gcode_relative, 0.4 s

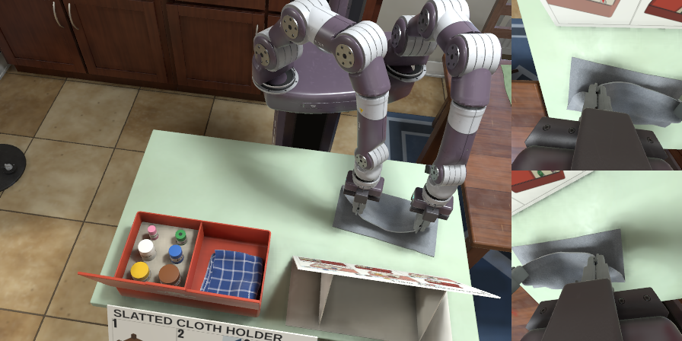R 391 3 79, 8 6 -100, -45 -89 -9, 5. L 468 156 78, 9 -1 -100, -44 -90 -3, 6. Base. Camera 984 -412 1155, -57 11 -81, 15 99 3

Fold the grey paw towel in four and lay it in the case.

T1 G91 G1 X22.1 Y-10.0 Z-36.3 A-1.7 B3.2 C-0.2 S6.6
T2 G91 G1 X22.5 Y-12.3 Z-36.6 A0.7 B3.7 C-0.2 S7.4
